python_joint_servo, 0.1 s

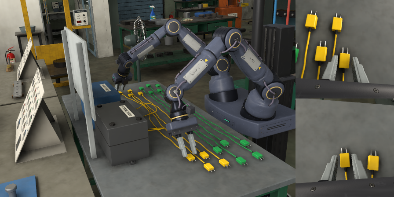R joints 7 42 -11 73 -49 55 89, 576 -464 884, 9 -49 -87, -98 -20 1, 29. L joints -15 48 -31 78 -33 59 103, 559 363 875, -2 50 -86, 100 2 -1, 29. Torso joints 452. Camera 1033 1238 1456, -33 -88 -35, -93 37 -6
right.servo_j([0.126, 0.728, -0.185, 1.282, -0.859, 0.969, 1.555])
right.gripper.move(0.029)
left.servo_j([-0.269, 0.833, -0.538, 1.356, -0.578, 1.027, 1.802])
left.gripper.move(0.029)
torso.move(0.452)

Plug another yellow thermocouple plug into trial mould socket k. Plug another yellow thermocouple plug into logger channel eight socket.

right.servo_j([0.128, 0.742, -0.191, 1.297, -0.869, 0.938, 1.568])
left.servo_j([-0.264, 0.843, -0.539, 1.360, -0.578, 1.012, 1.807])
